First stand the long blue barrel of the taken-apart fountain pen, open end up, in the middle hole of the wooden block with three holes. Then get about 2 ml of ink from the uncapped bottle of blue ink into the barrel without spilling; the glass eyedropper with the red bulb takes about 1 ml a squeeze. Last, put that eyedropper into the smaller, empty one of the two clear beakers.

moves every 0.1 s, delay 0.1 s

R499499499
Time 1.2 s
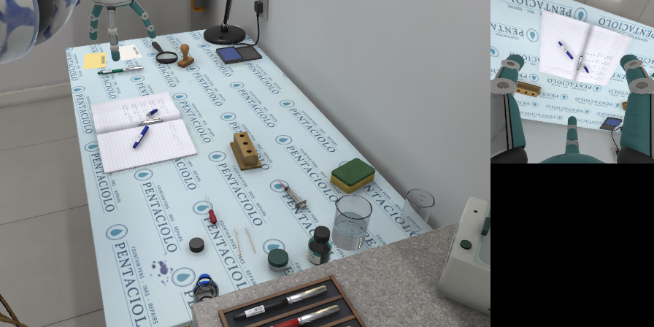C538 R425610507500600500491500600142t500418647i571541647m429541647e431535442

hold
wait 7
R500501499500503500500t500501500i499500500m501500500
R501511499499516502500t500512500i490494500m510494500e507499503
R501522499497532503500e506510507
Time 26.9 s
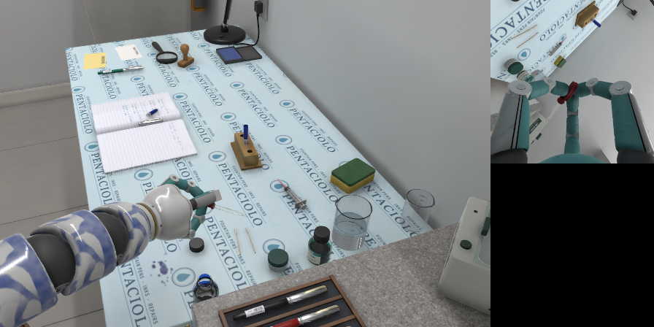C538 R484633396555534577523406525006t500486632i509505631m493505631e397606298

R499492482540529524500
R499493481540528523500
R500493480539526522500
R500493481538524520500e488502492
R501493479538524518500e491502493
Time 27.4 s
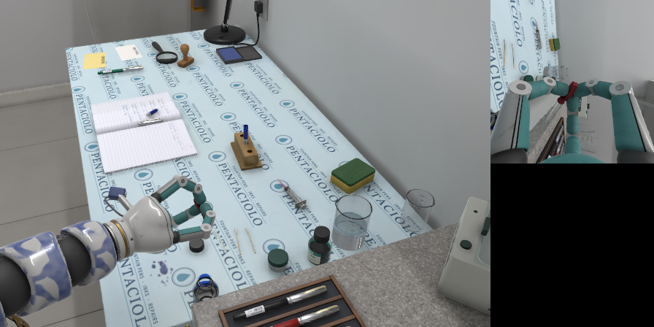C538 R485629386576515563552428454006t500486632i509505631m493505631e384607297

R500492477540524516500e490503499
R500495475541524515500e492503501
R500501475541524513500
R500510482534520511500
R500516491525515508500
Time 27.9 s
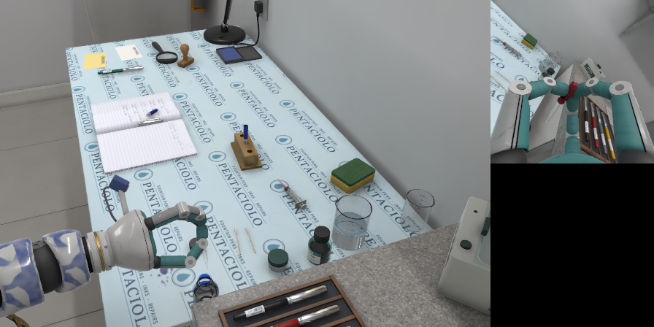C538 R486629373592505538538484409006t500486632i509505631m493505631e381609296

R500514499515509504500
hold
hold
hold
hold
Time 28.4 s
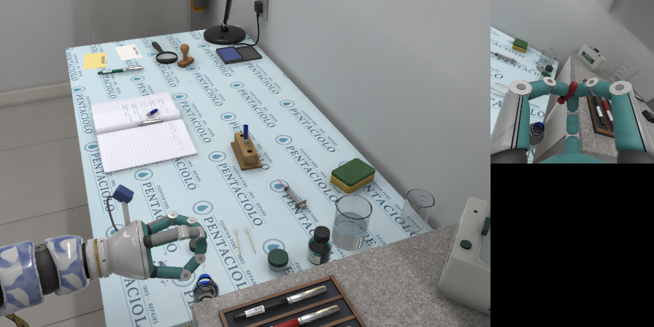C538 R486633372595504531531498405006t500486632i509505631m493505631e382610299

hold
hold
hold
R501500502
hold
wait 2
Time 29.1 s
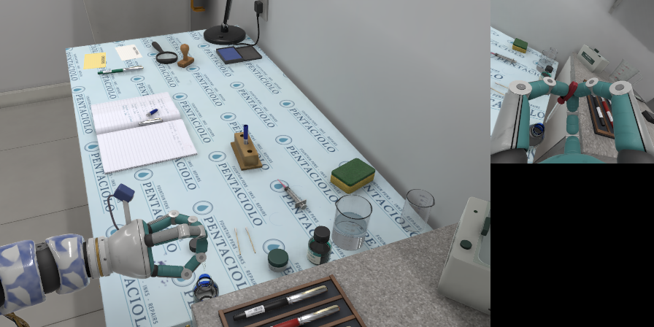C538 R486633373595504531531498405006t500486632i509505631m493505631e382611299

R500509501501500501500
R501519502502500501500
R501528502
R500532501501501500500
R500533500t500507495i499496499m500494498
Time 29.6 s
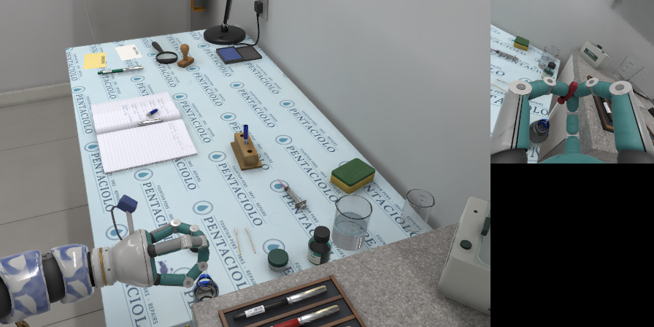C538 R487642373595503531531500405006t500486632i509505631m493505631e387614299

R500531501
R500528500
R500521501e510506502
R499513501e506503500
Re503501500
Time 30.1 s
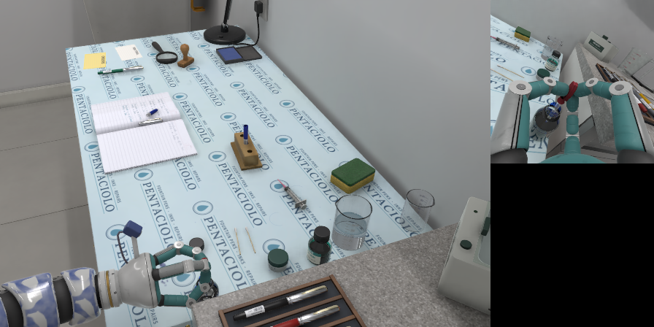C538 R487653373595503531531500405006t500486632i509505632m493505631e392618301

hold
hold
hold
R500500501t500503498i500498499m500497499
Rt500501500i499500500m501500500
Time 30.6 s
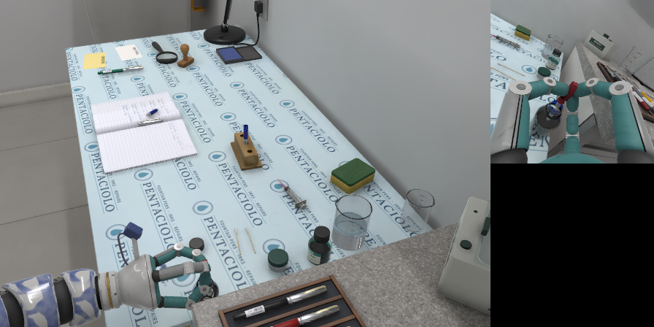C538 R487653373595504531531500405006t500486632i509505632m493505631e392618301

Rt500498500i502501500m498501500
Rt500497500i503501500m497502500
Rt500498499
Ri502500500m498500500
hold
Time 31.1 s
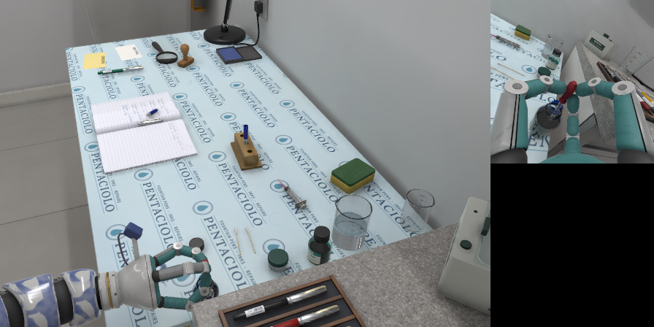C538 R487653373595504531531500405013t500482632i511507632m490507631e392618301

Ri501499500m499499500
Rt500501499i501499500
hold
Ri501499500m499500500
hold
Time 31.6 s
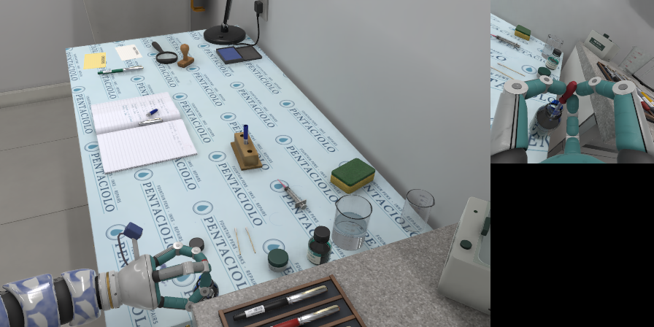C538 R487653373595504531531500405014t500482632i512507632m490507631e392618301

Rt500502499
Rm499499500
Ri501499499
hold
Rt500501500i500500501
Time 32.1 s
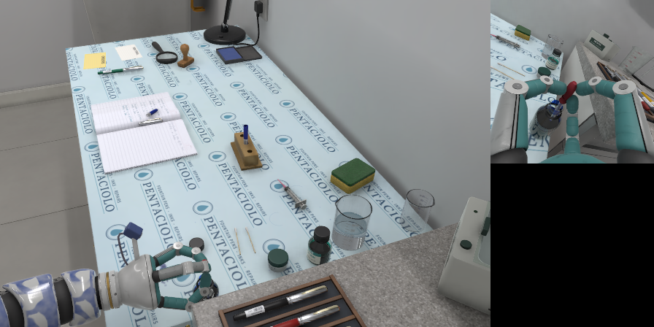C538 R487653373595504531531500405014t500482631i513507631m489507631e392618301

Rt500500501m500500501
hold
hold
R500496501
R500490501
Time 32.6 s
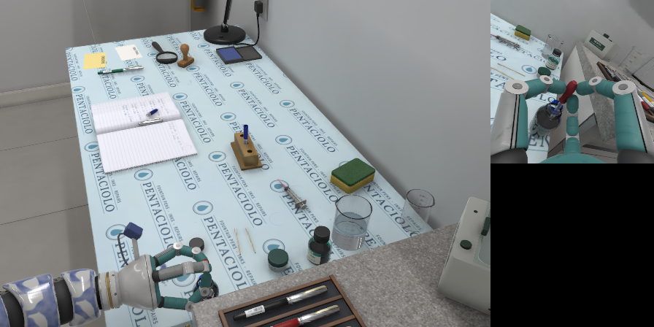C538 R487653373595504531531500405015t500482633i512507633m489507632e391618301

R500480501
R500471501
R500463504500499499500
R501455509502497498500
R503458520504495497500
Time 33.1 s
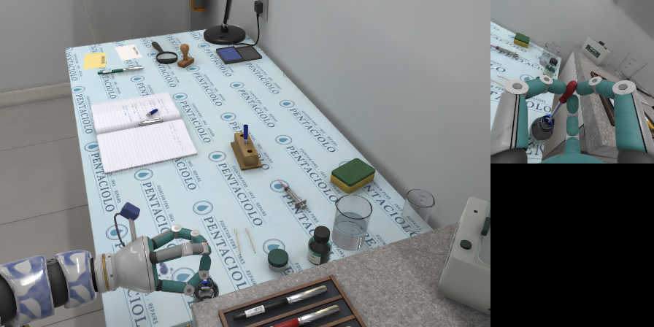C538 R487639374595503531531501405015t500482633i512507633m489507632e386613300

R505465536506492495500
R508476548506491494500e528505513
R508483554506489495500m499500500
R509487555505489496500
R509489556504489496500
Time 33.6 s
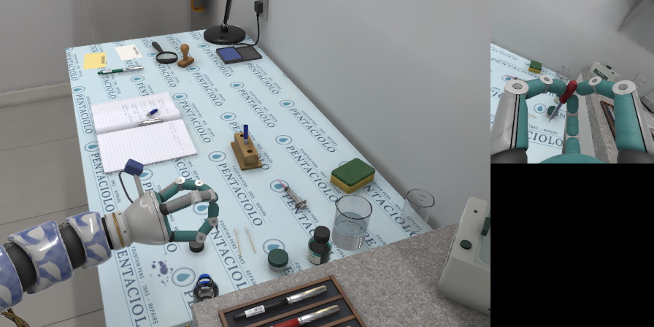C538 R490628394590494544544507411015t500482633i512507633m488507632e396615307

R509490558503489496500
R509492557502488497500
R508494557501487498500
R509495557500487498500e538501526
R508496557500488498500
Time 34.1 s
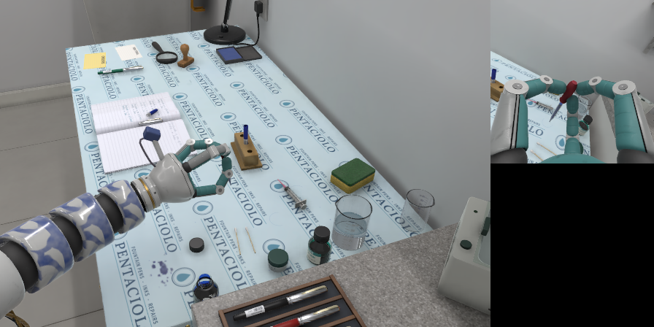C538 R493624421580487559560507421015t500482633i512507633m488507632e411617320

R509495558500488498500
R509497557499488499500
R509498556498489499500
R509498558497490500500
R509501558496491501500
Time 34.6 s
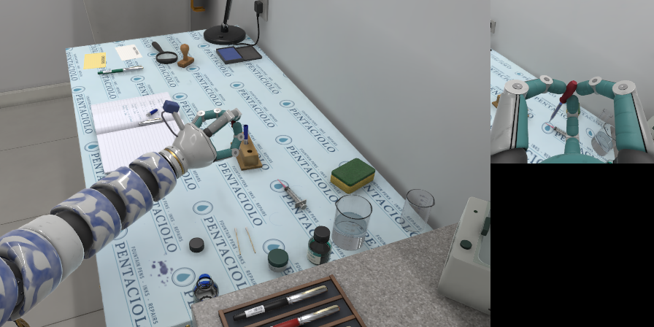C538 R497622448568485572573505432015t500482633i512507633m488507632e426615337

R508501558496491502500
R508502557495492503500
R508505556494493505500
R508506557494495506500
R508510553493496507500
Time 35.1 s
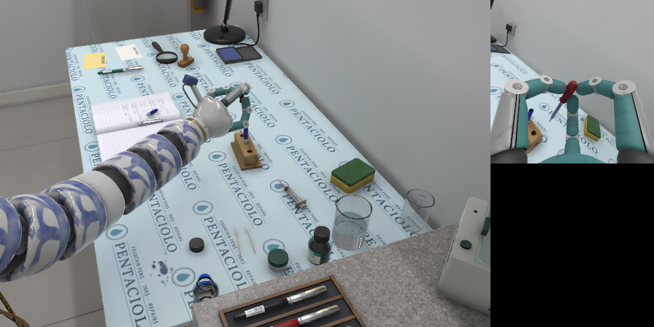C538 R501624474559493580580504441015t500482633i512507633m488507632e435610358

R507512548493497507500
R504516537493497507500
R503517524495498505500
R501516512496499504500
hold
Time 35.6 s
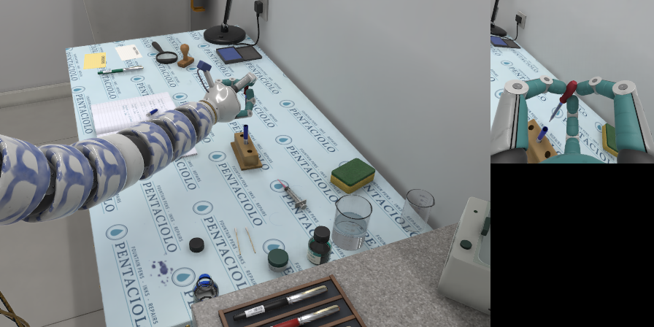C538 R503631490557504582582506443015t500482633i512507633m488507632e438605374

R499503502
hold
hold
Rm500499500
hold
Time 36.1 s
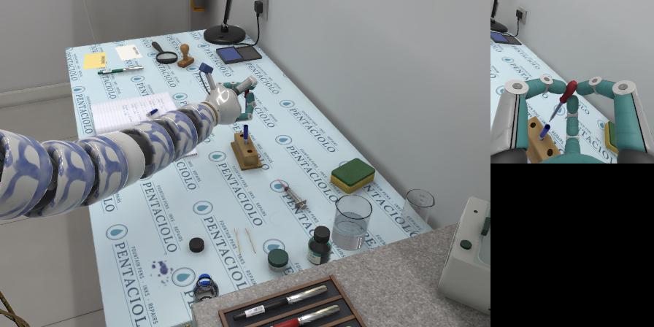C538 R503632490556505582582506443015t500482633i512507633m488507632e438605375

hold
R498500500
hold
hold
hold
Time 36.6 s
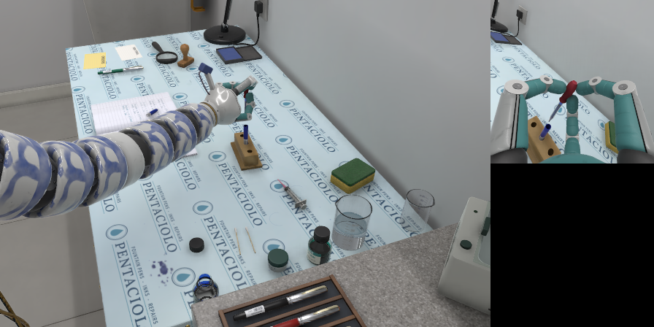C538 R502632490556505582582506443015t500482633i512507633m488507632e438605375

R500502498
R501506496
R501509496
R500510499
R499511500
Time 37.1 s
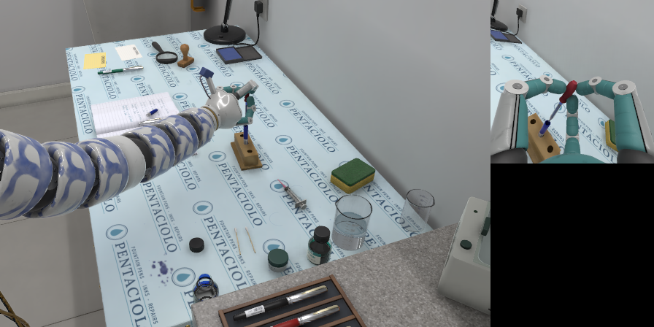C538 R503635489556505583582506444015t500482633i512507633m488507632e438605375

R499511500
hold
hold
hold
hold
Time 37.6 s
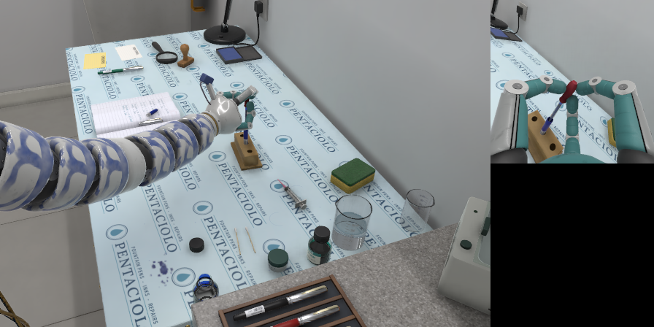C538 R503637489556505582582506443015t500482633i512507633m488507632e438605376

R500500500
Rt500504498i498498498m503499498
R501500500t500506496i495496496m506497496
R502500499t500506496i493495495m507496495
R502500499
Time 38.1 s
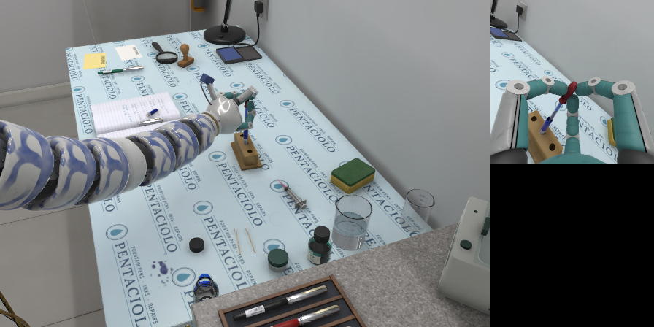C538 R503637489556505582582506443007t500485631i509505630m492506630e438605377

Rt500505498i496497498m503497499
R500500500i497497499
Rt500505498
Rt500506497m503497498
Ri496496498
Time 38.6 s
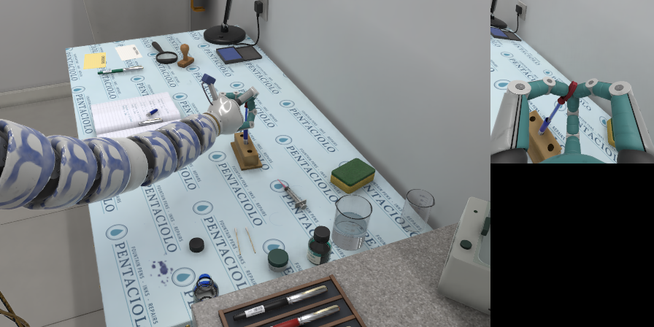C538 R504638489556505582582506443005t500486631i508505631m494505630e438605377

hold
hold
hold
hold
hold
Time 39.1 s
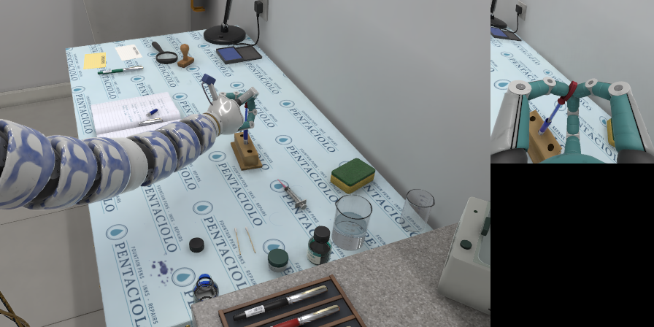C538 R504638489556505582582506443005t500486631i508505631m494505630e438605377

hold
R500492500m503496498
R499484499e503498491
R498475492502500498500
R496471484504500496500
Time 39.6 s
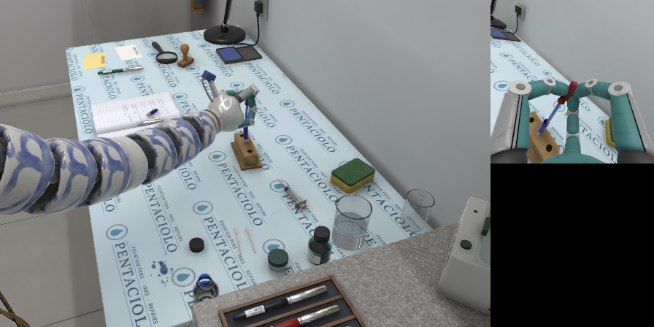C538 R504633488557505582582506443005t500486631i508505631m494505631e439605373

R494474469506501494500
R492478456507501492500
R491483447507502492500
R490487444506503493500
R489490444505504495500e489512447
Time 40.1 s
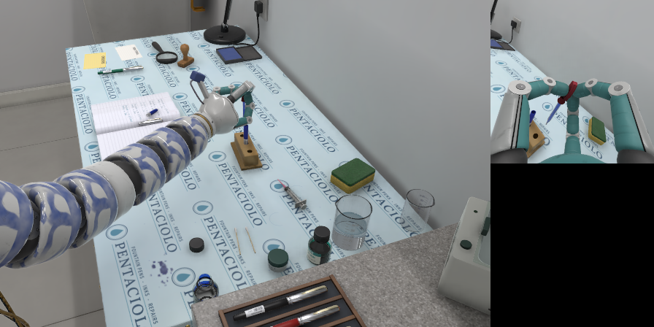C538 R501623469559493581581503442005t500486631i508505631m494505631e436610353

R489493443504505496500t500506496i497495497m502495498
R489493444504506497500
R490495443504507498500
R490495443503508499500
R490498443502508500500
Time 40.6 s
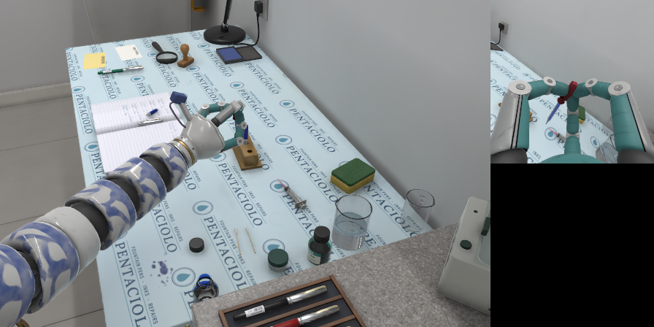C538 R497620443566488574575504434005t500486631i508504631m494505631e427614330

R490498443502509500500
R489499444501509501500e469501461
R489500443500510501500e467499462
R490500444500510501500e466497465
R489503443499510502500e464496466
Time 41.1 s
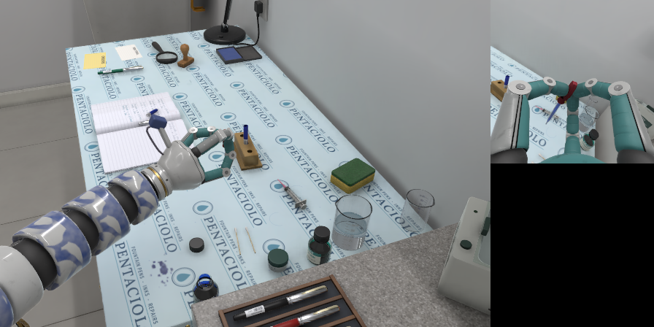C538 R493620416576489564565506424005t500486631i508504631m494505631e412614312

R490502444498510502500e464495468
R490504444497510502500e464494469
R490507444496510502500e465493471
R490507446496510503500e466491473
R490510447495510504500
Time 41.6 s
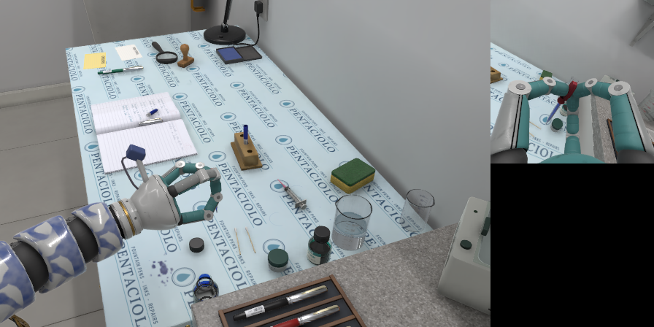C538 R489622390585496552553504415005t500486631i508504631m494505631e395611298

R491514452495508504500
R493518460495507503500
R495520474496505502500t500507496i498495498m501495499
R498519487497504501500
R500513496
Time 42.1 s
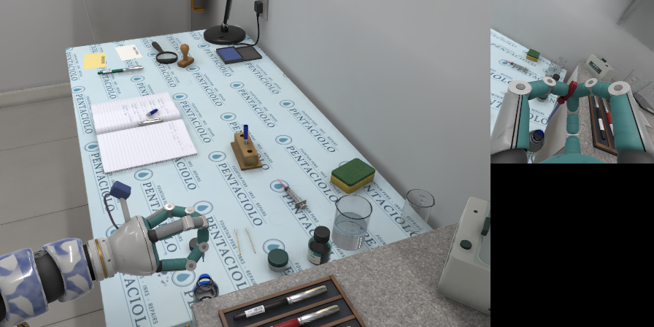C538 R486630373590503544544500410005t500486632i508504632m494505631e386609291

R500507500
hold
hold
hold
hold
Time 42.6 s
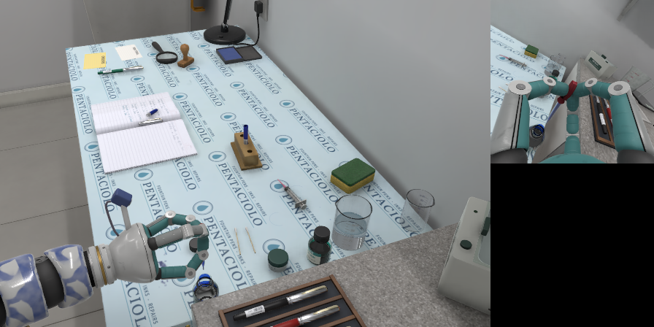C538 R486632373590504543543500410005t500486632i508504632m494504631e386610291

hold
R501500501
hold
hold
hold
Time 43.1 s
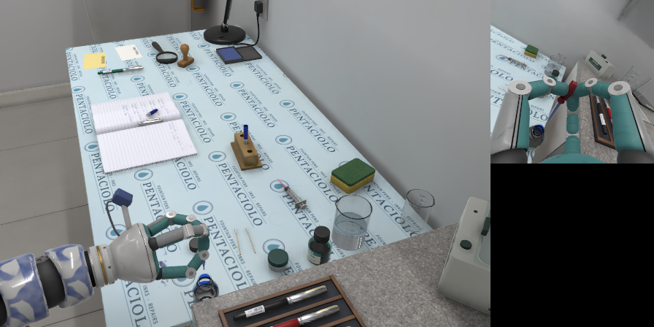C538 R487632373590504543543500410005t500486632i508504632m494504631e386610291

R500505501500500504500
R499510502501500507500
R499516502501500510500
R499521502501500510500e492499508
R499526501501500507500
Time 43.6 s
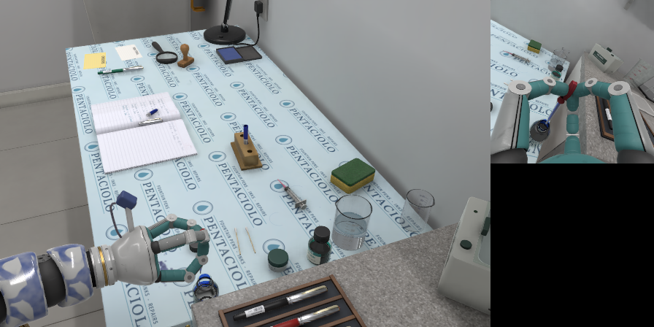C538 R487637373590512542542505409005t500486632i508504632m494504631e382609295

R500529501
R500530500
R500528500500500501500
R499524501
R499519500
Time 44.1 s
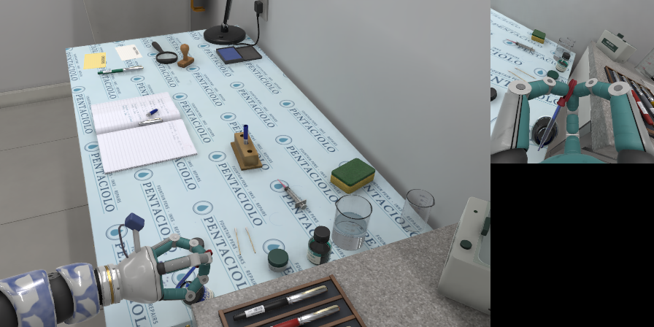C538 R486650373589515543543507410005t500486632i508505633m494504632e389613293

R500510501
hold
hold
hold
Rt500505496i498496497m500497498
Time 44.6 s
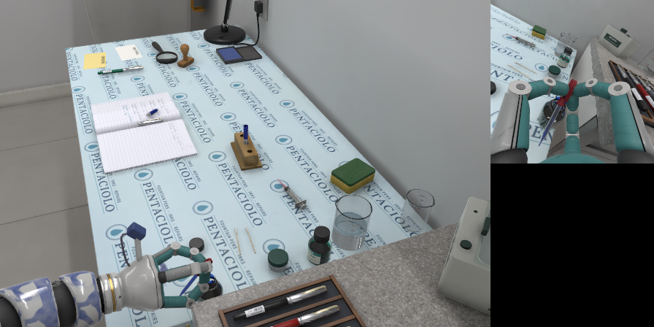C538 R486653373589515543542507410005t500486632i508505633m494504632e390614293

Rt500502499i499498499m500499500
Rt500499500i501501500m499500500
Rt500497500i503502500m497501500
Rt500497500i503501500m497501500
hold
